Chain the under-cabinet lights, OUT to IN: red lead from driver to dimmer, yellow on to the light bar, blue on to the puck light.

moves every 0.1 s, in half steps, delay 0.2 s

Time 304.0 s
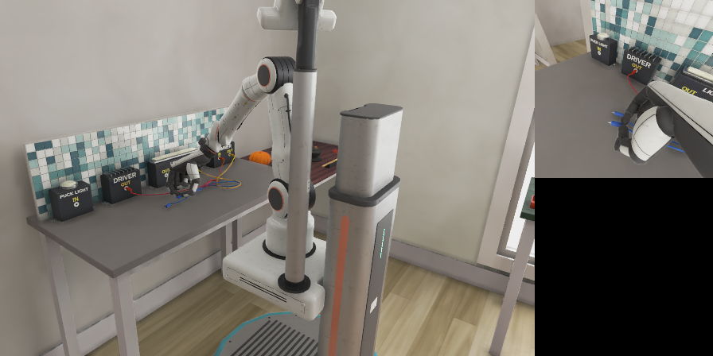C520 R422644584496591459409513539000t524553655i526577657m509564590r485560581l469559573e508525532

R512480515510524473500t501507497
R508482516511526477500
R505484520512530481500r500500499
R504486524514532486500
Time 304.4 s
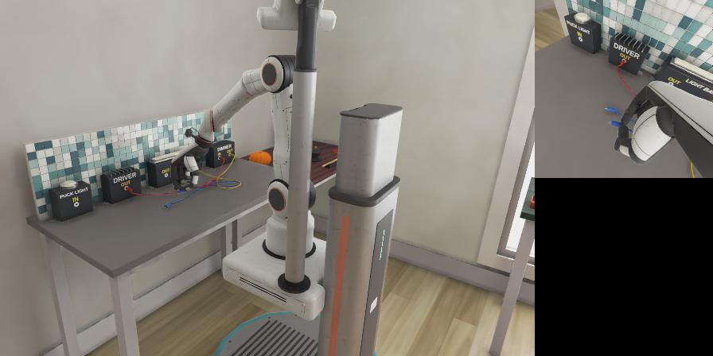C520 R425639587506593464421527556000t524553655i526576657m509563589r486561580l469559572e510524526

R505488526512534492500
R505490526511536494500
R504492528509536497500
R502492529506536500500
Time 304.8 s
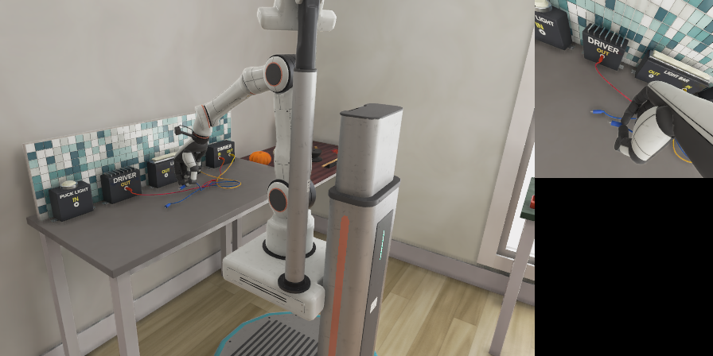C520 R425637594504596471444526578000t524553655i526577657m509563589r486561579l469559572e513523523

R502494529504538501500
R500496530503538501500
R499498528503538501500
R499500528504538501500
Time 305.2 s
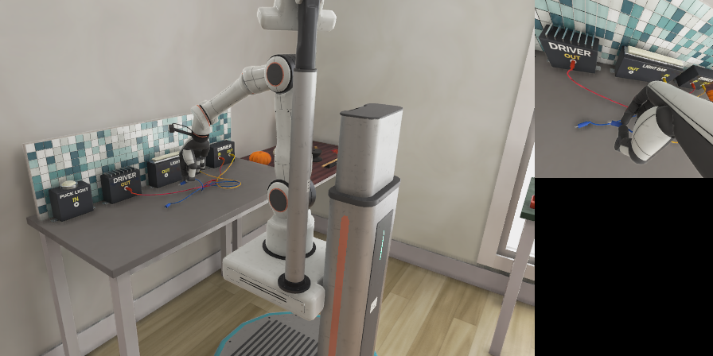C520 R425636600494596473468524592000t524553655i526577657m509563589r486561579l469559572e512523523

R499498526504536501500
R497500522504536501500
R497502520505538502500
R497502520508536504500
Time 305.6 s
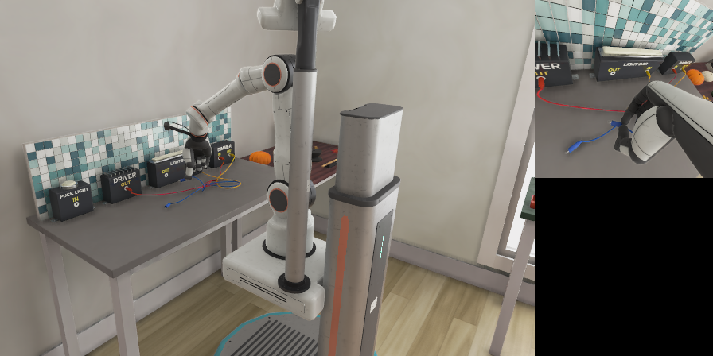C520 R424636605487597477492522597000t524553655i526577657m509563589r486561579l469559572e510524524

R497502520510536503500
R494502519510536503500
R494504519512536504500
R494506519513536506500
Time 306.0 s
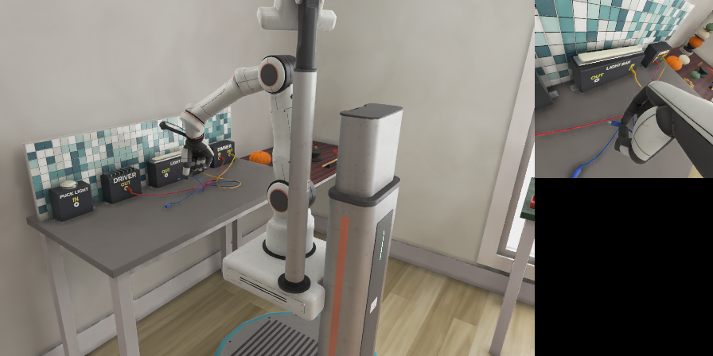C520 R422637610480597488518516597000t524553655i526577657m509563589r486561579l469559572e507524526

R491510518513534506500
R490512519515532507500
R490512519518532509500
R488514521519532510500
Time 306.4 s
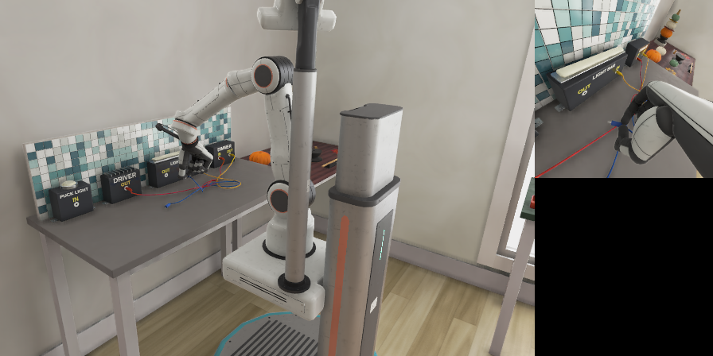C520 R420639615474596504542508590000t524553655i526577657m509563589r486561579l469559572e502525528

R481516524517530511500
R476516528514528510500
R467516533510518505500
R459512535507510502500
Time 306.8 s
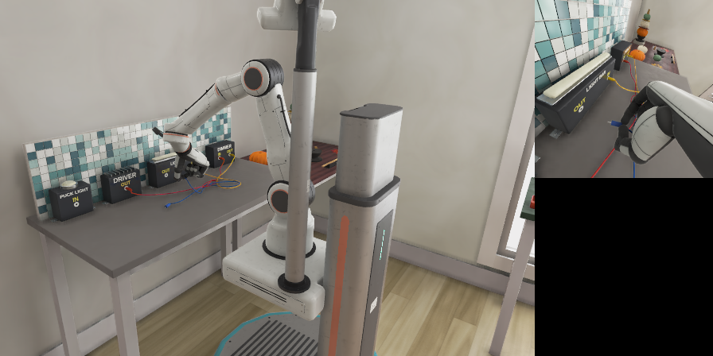C520 R416642621470593522561502579000t524553655i526577657m509563589r486561579l469559572e493528532

R466508529503504501500
R477504519
R491502510
Rt501506498i501493497m500501499
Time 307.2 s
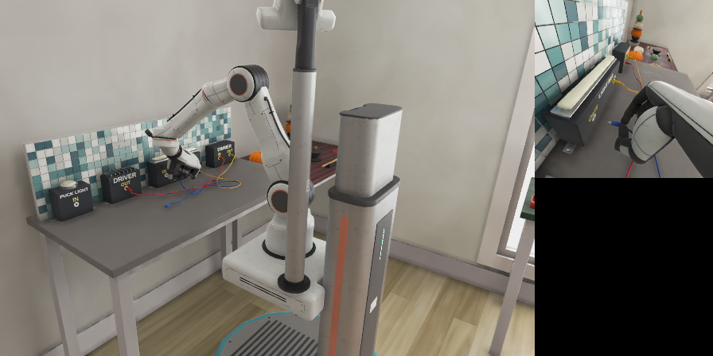C520 R408644628470592525565500576000t524553655i526577657m509563589r486561579l469559572e485532537

Rt501504498i501495498
Rt501503498i501496498m500500502r500500501l501500501
R500498500m500499503r500499502l501499502
R495498504m500499504r500499503l501499503
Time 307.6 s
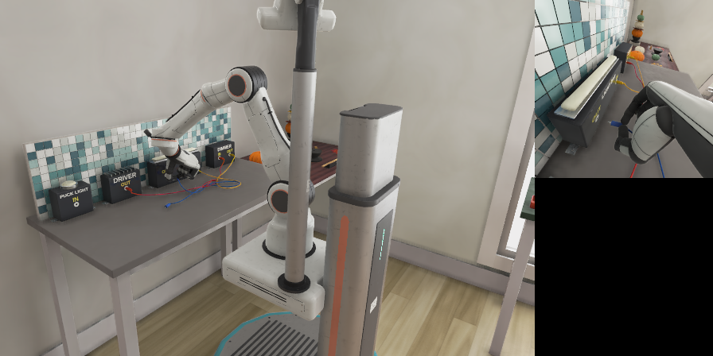C520 R408645629470592526565500576000t524553655i526576657m509564589r486561580l469559572e484533537

R489496506500502500500
R483496512500504500500
R479496514500504500500
R483498512
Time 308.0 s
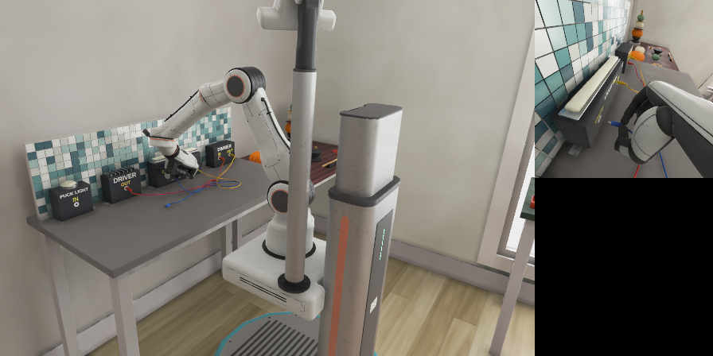C520 R405644630470592526566500575000t524553655i527576657m509563593r486560583l469558575e482534539

R488498508t500505499i500495498
R492498507500500500500t500504499i500496498
R494498506i501496498
hold
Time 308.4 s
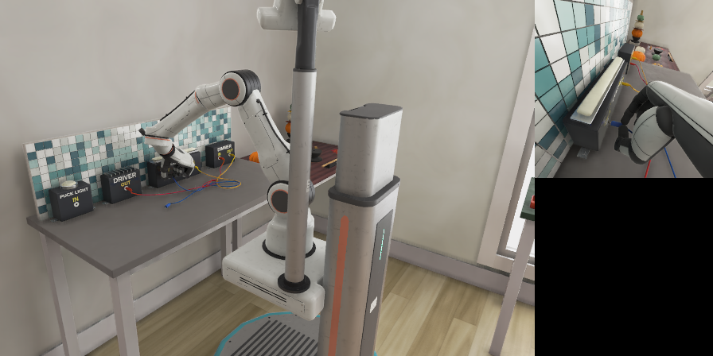C520 R402644632471592526567500574000t524553655i526576657m509563593r486560583l469558575e479536540

Rt501505498i501495497
Ri501494497m500500499r500500499l501500499
Rt502506497m500500498r500501498l500501498
Rt502507497i502493496m500501497r499501497
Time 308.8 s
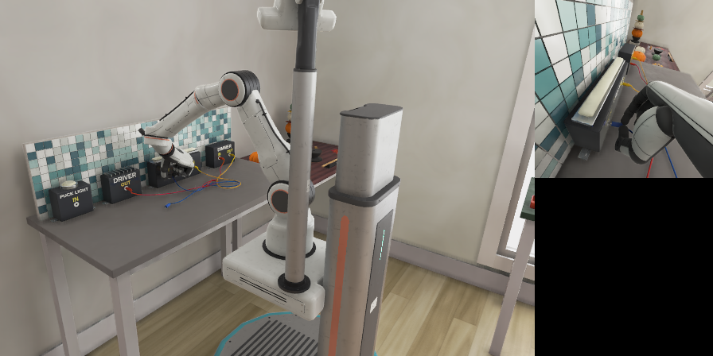C520 R402645633471592526567500574000t523553655i526577657m509563592r486560582l469558574e479536541

Ri502492496
Rt502508497
Rm500500499l501500499
R500498500
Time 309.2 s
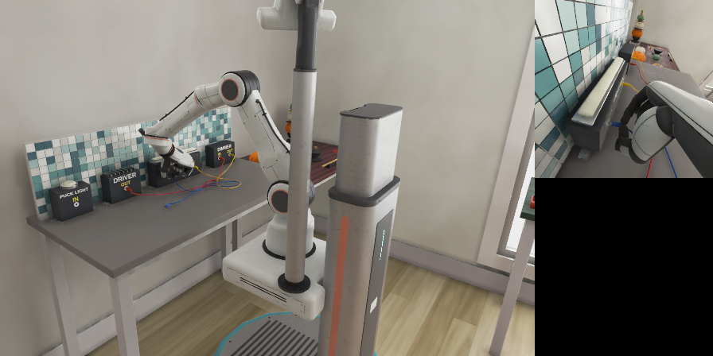C520 R402645633471592526567500574000t523553655i527577657m509564590r485561580l469559573e479536541

R503500501
R501502502
R497500503
R495498504
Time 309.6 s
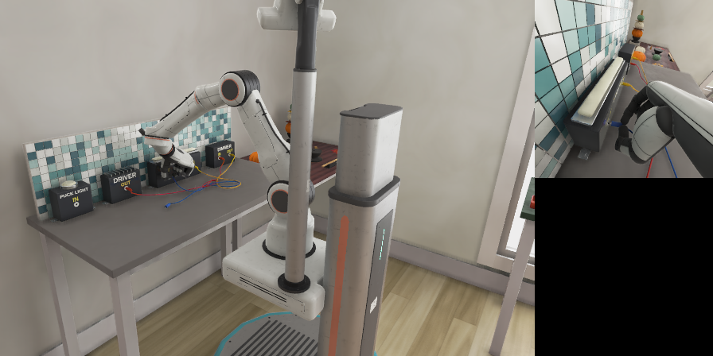C520 R402645633471592526567500574000t523553655i527577658m509564589r485561580l469559572e479536541

hold
hold
hold
hold
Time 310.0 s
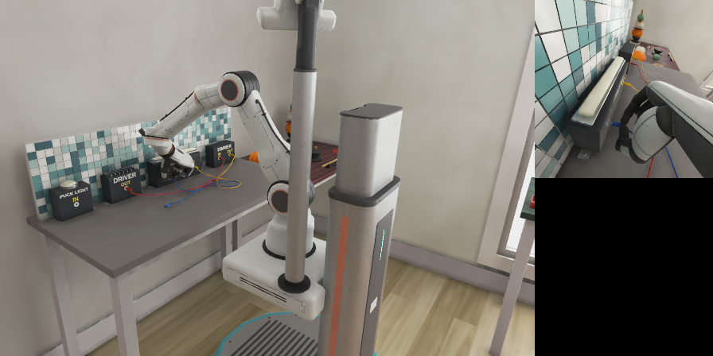C520 R402645633471592526567500574000t523553655i527577658m509564589r485561580l469559572e479536541

hold
R501498502
R503502501
R501502502
R498500505
R498498505
R497498503
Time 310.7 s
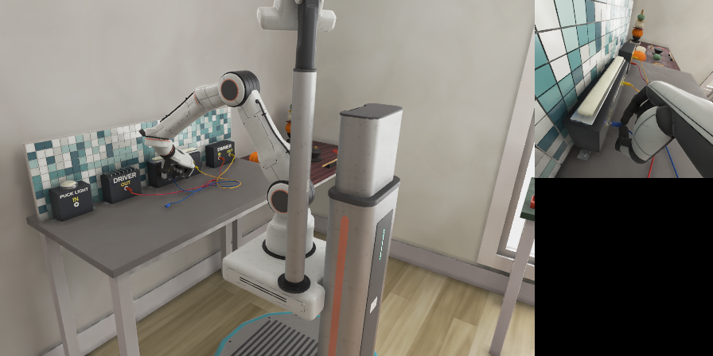C520 R402646633471592526567500574000t523553655i527576658m509564589r485561580l469559572e479537541

hold
hold
R497492499
R497488497
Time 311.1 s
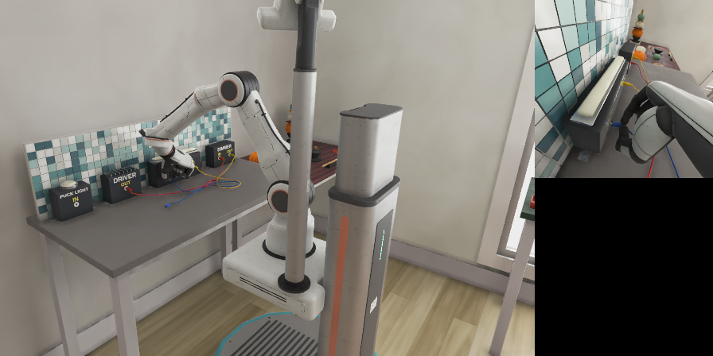C520 R402646634471592526567500574000t522553655i527576658m509564589r485561580l469559572e478537541

R494486496
R493486498
R490490501
R487494505
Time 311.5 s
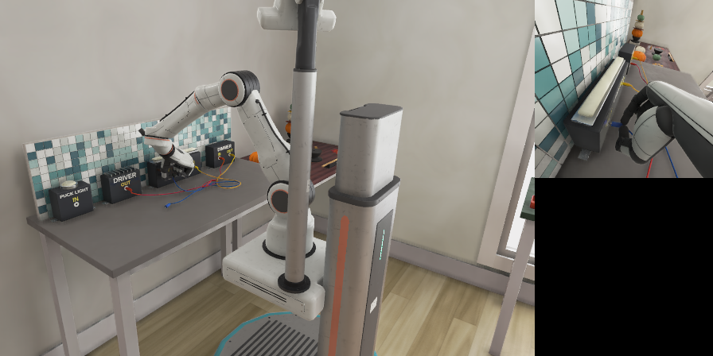C520 R402644633471592526567500574000t523553655i527577658m509564589r485561580l469559572e479536541

R489496506
hold
hold
hold
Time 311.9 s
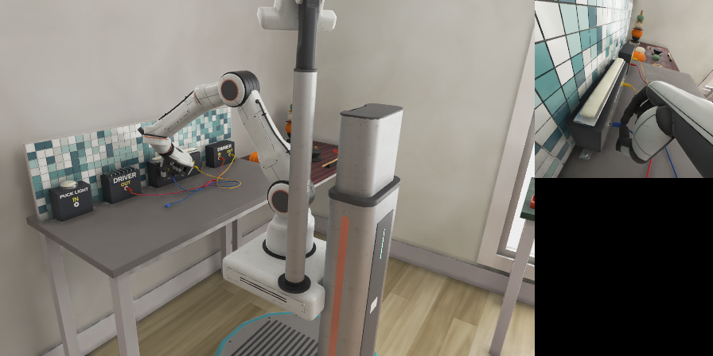C520 R402644633471592526567500574000t522554655i527577658m509564589r485561580l469559572e479536541

hold
hold
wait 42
R494500500
R499502498
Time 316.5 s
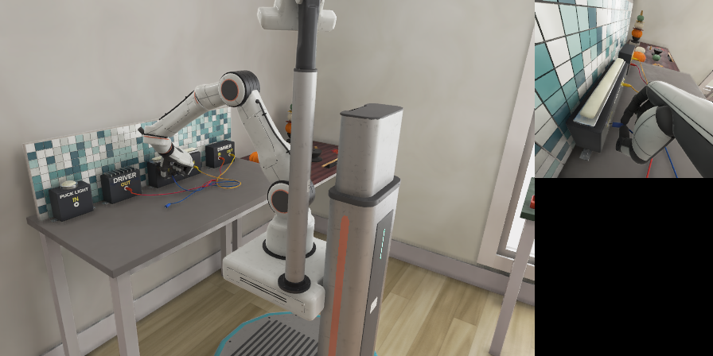C520 R402644633471592526567500574000t522554655i527577658m509564589r485561580l469559572e479536541

R504502494
R508500493
R508498493
Rt501506497i500493497r500501499
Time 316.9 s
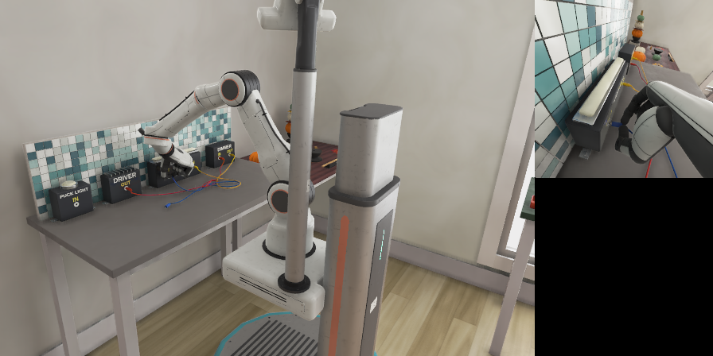C520 R402644632471592526567500575000t524553655i527576658m509564589r485561580l469559572e479536540

Rt501504498i500495498m500500501r500501500l500500501
Rm500499502r500499502l501500502
Rm500499503l501499502
R501500504m500499503r500499502l501499502
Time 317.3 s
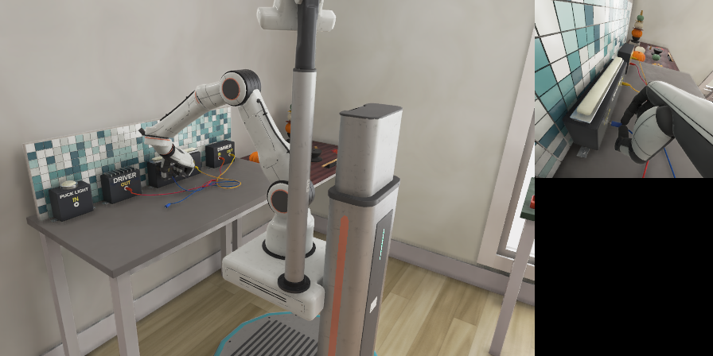C520 R403644632471592526567500575000t524553655i526576658m509564590r485561580l469559573e480535540

R501500508
R499500509
R496498506
hold
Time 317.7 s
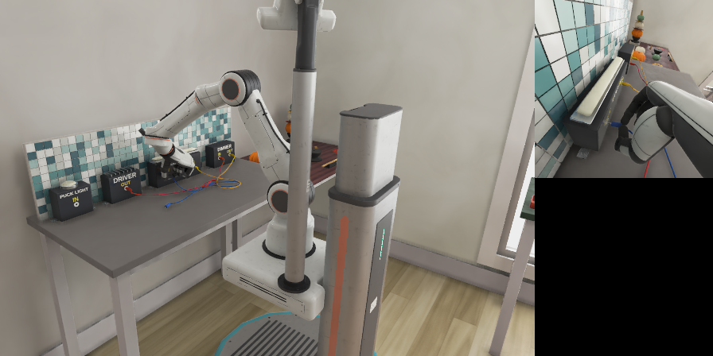C520 R402645633471592526567500575000t524553655i526576658m510562593r486560583l469558575e479536541

Ri501495497
Rt501506498i501494497
Rt501506497m500501498r500501498l501501499
R499498503t502509496i502491495
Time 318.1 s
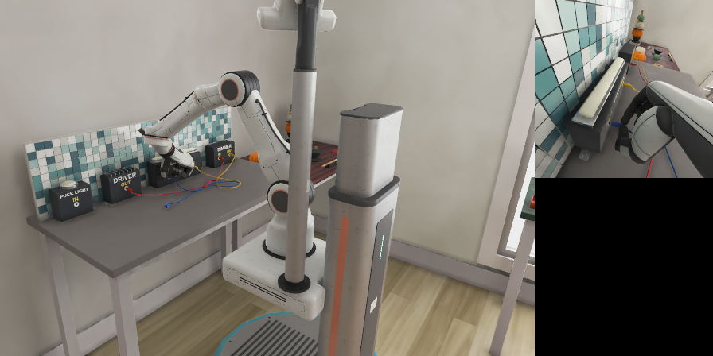C520 R402645633471592526567500574000t524553655i526576658m510562593r486560583l469558575e479536541

R495498504t503514493i503487492m499500500r500500499
R489496506t503520489i504481488m499500500
R484496508t503520489m500500499r500500499l500500499
R482496510500500500500r500501498
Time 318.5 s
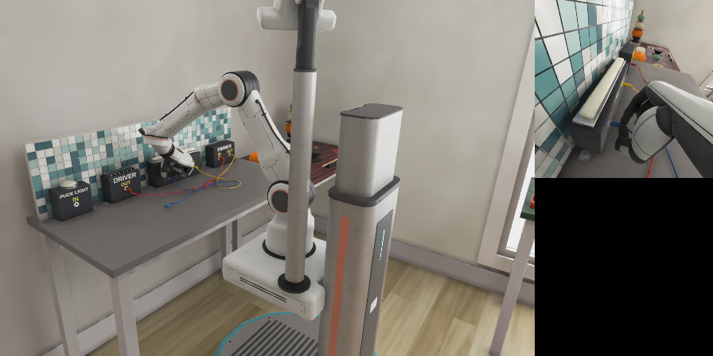C520 R401645634471592526567500574000t523554655i527576658m509563592r486560582l469559574e478537541

Rm500501498
hold
hold
R497496503
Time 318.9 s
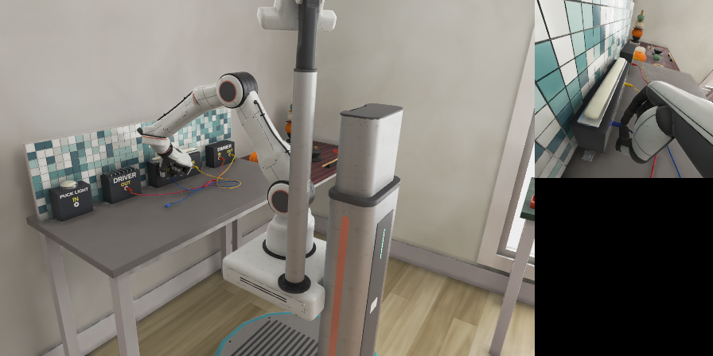C520 R400645634471592526567500574000t523554655i526576658m509564589r486561580l469559573e477538542

R502498499
R504498499t504514492i503487491m500500503r500499502l501499502
Rt502503497i500499496m500499505r500497508l501498507
Rt501496500i499508499m500498513r500498508
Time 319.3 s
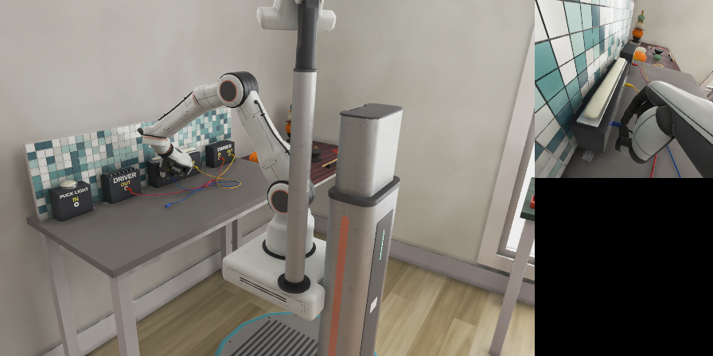C520 R401645634471592526567500574000t523554655i527576658m509564590r486561581l469558573e478537541

Rt500494500i498509500m500498508r500499505l501498509
Ri499508501m500500504r500500503
Rt500497500i499502500m500500503r500500503
Rm500499505r500500503
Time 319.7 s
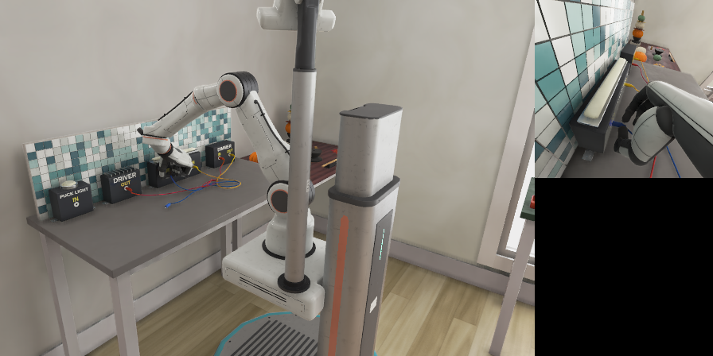C520 R400644634471592526567500574004t524549655i525585657m509562600r486558589l470555583e478537542

Ri500499500m500500503r500500503
Rt500501500m500501502r500499502
hold
Rr500499501
hold
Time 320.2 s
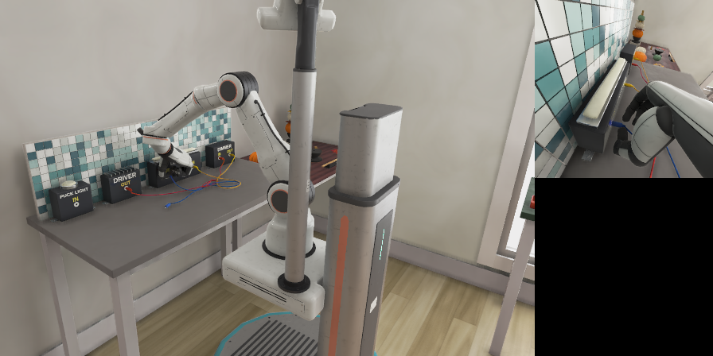C520 R401645634471592526567500574004t524548655i525586657m509562605r486557593l470555585e478537541

R502496499t500497500i500502500
R505488496t500493500i499506500
R512478492
R527466480
R540458469
R548460462497494499500
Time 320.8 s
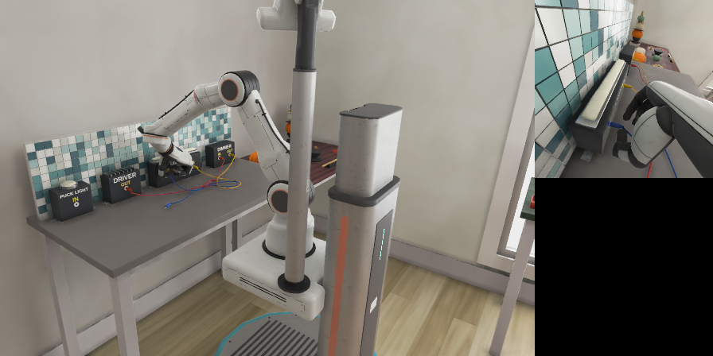C520 R402642633471592526567500574013t524542655i524591657m509562605r486557594l470555585e481534539

R548470462494488496500t500504500i500497499
R538478470490478495500t500505499
R524484479487470492500t500503500
R517486483487468492500t500502499i500498499r500500499
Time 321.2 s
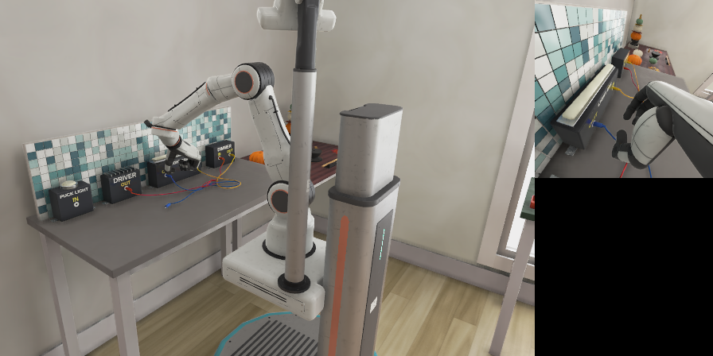C520 R412634624471593522562501579011t524543655i525590657m509562605r486557594l470555585e494528532

R515488482487468492500t501504499i501495498m500500496r500500496l500501497
R514490485487466492500t501508497i501492497m500500495l501500496
R511490483489464493500t500498501i500501501m500500502r500500502l500500501
R511492483492466494500m500500503r500500503
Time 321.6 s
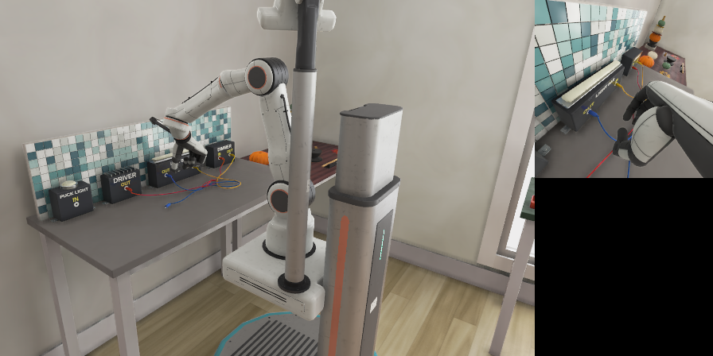C520 R416631619474596503538507592002t525550653i526585654m509562601r486557590l470556582e501525529

R509494484492466496500i499504502m500500503
R508494487494464496500m500500501
R507496485495464498500
R507498483497464497500
